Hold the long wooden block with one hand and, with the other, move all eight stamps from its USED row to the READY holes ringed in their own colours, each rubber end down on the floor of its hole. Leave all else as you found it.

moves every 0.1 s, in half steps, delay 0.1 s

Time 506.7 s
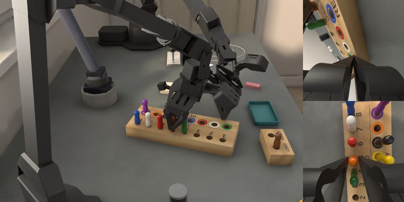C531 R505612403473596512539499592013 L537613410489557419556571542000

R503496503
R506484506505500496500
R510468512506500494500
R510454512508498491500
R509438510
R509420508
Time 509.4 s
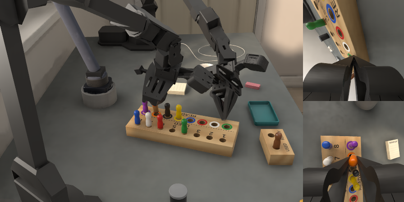C531 R496605419484592537537471588012 L537613410489557419556571542000

R506504500498498499500
R506502498
R502502501
R502500506501502502500
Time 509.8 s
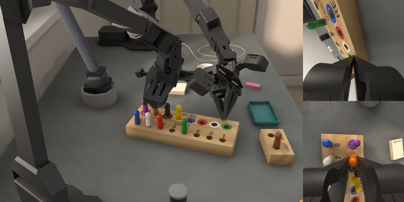C531 R496607419484592534537473589012 L537613410489557419556571542000

R502502506
R504504507500502500500
hold
R506500505
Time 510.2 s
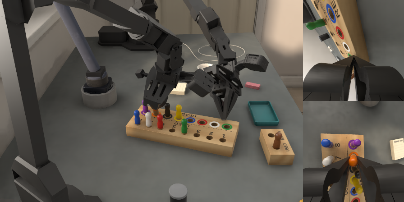C531 R496607419483592534538474589012 L537613410489557419556571542000

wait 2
R505496509490500503500
R507494515481498506500
R507498517473498508500
R507500517471496509500
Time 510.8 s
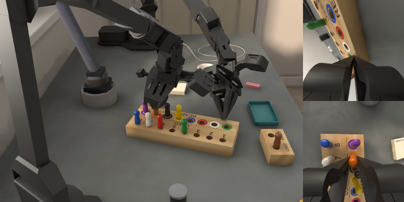C531 R496608419482593530538478590012 L538613410489557419556571542000

R507506515473498508500 L500526508
R506512513475498508500
R502520508483498505500
R499524504489498505500
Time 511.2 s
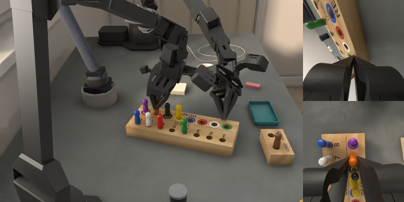C531 R496609421476596515538495592012 L538613410489557419556571542000

R499518502
R501510502498500501500
hold
hold
R504494505501500498516
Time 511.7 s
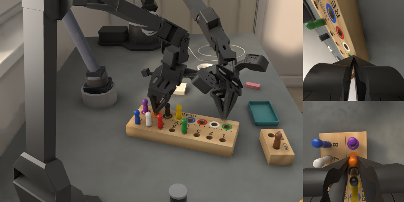C531 R496612421474596511538500593012 L538613410489557419556571542000

R505484509505500496500
R507482508
R507476508
R508456512509500495500
